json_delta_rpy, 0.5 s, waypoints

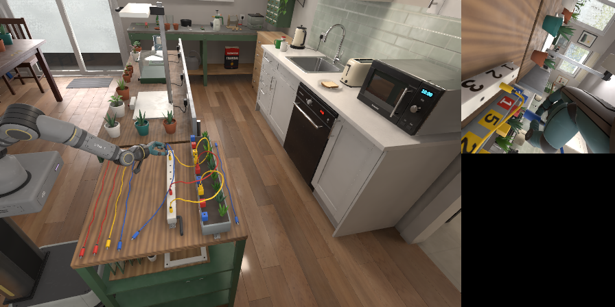R 650 106 925, 93 5 -37, -2 100 8, 2, tips 15 28 90, 15 47 91, 6 38 53. Base. Camera 696 -763 1595, 22 75 -63, 97 -24 6

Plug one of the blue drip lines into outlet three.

{"arm": {"position": {"x": 7.9, "y": -8.3, "z": -46.5}, "rotation": {"roll": -2.1, "pitch": -2.2, "yaw": 2.2}, "grip": 0.00, "thumb": {"thumb_x": 1.7, "thumb_y": 13.3, "thumb_z": -6.7}, "index": {"index_x": 3.0, "index_y": -12.8, "index_z": -7.8}, "middle": {"middle_x": 0.0, "middle_y": 0.0, "middle_z": -0.1}}, "base": {"forward": 0.0, "left": -0.2, "turn_left": 0.0}}
